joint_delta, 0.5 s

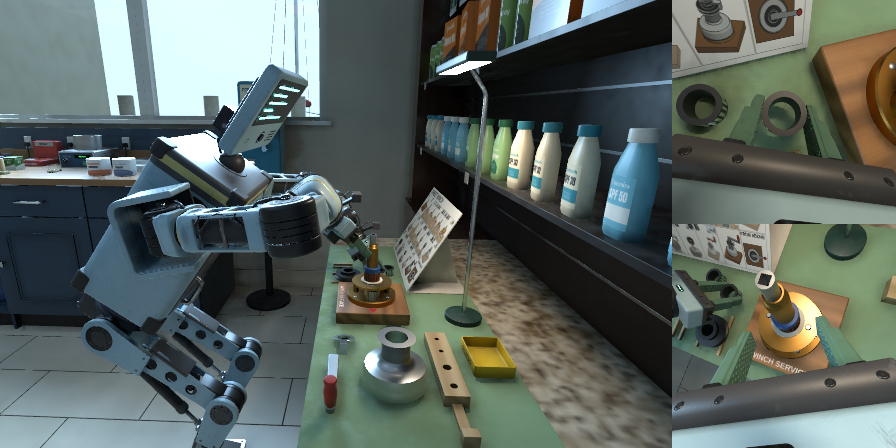R joints 138 33 -94 127 -119 69 73, 507 -28 193, 56 34 -76, 50 -87 -2, 70. L joints 117 52 -98 117 47 -50 -128, 580 168 42, 57 -31 -77, -48 -88 -1, 44. Torso joints 255. Base. Camera 480 -1055 559, -3 96 -28, 100 4 1

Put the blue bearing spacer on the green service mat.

R439457463424429460485500 L461491494478458524520490 T504
